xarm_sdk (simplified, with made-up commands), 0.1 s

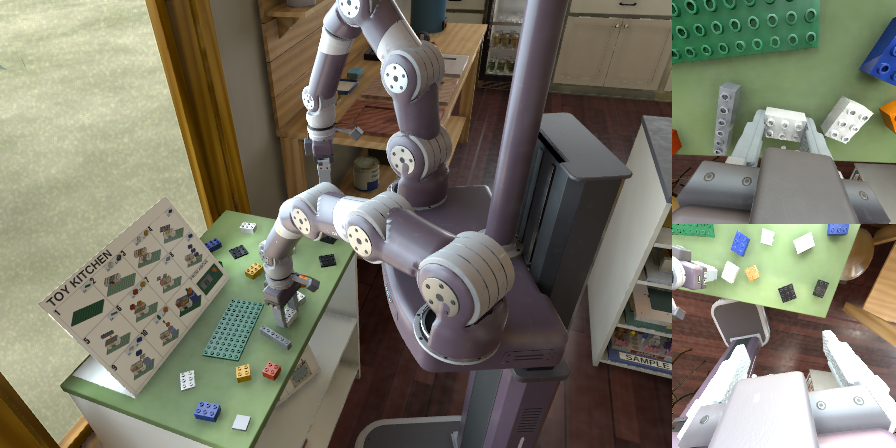R 262 -399 305, 0 0 -100, 0 -100 0, 94. L 384 -189 19, -1 1 -100, -50 -86 0, 46. Base. Camera 230 659 945, 1 -80 -60, -100 3 -5
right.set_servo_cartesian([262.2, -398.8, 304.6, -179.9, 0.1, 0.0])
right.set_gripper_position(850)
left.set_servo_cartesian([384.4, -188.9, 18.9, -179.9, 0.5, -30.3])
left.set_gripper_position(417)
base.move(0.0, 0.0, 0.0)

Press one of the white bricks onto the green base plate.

right.set_servo_cartesian([262.2, -398.9, 304.6, -179.9, 0.1, 0.0])
left.set_servo_cartesian([384.7, -188.9, 19.2, -179.9, 0.5, -30.3])
left.set_gripper_position(328)
